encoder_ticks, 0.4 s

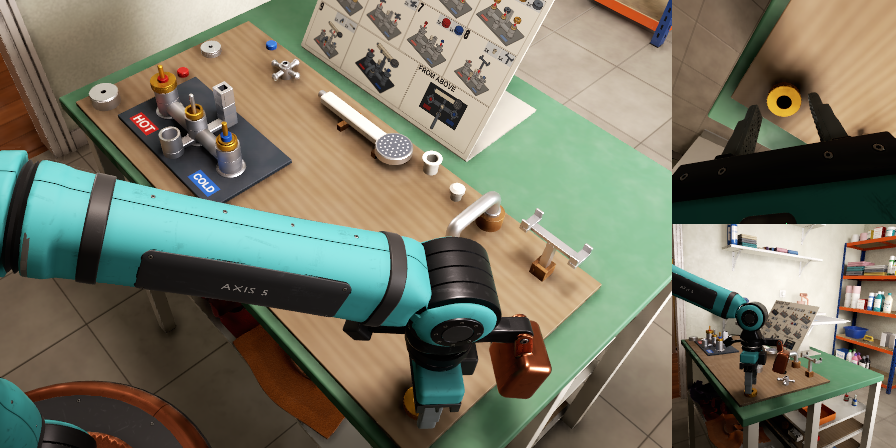R joints 35 -5 115 0 69 1, 497 -301 43, 0 0 -100, 58 81 0, 57. Camera 198 -506 790, 39 49 -78, 79 -61 1
2443,1996,3356,2051,2839,2059,57

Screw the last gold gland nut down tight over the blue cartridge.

2443,2002,3374,2051,2814,2060,57
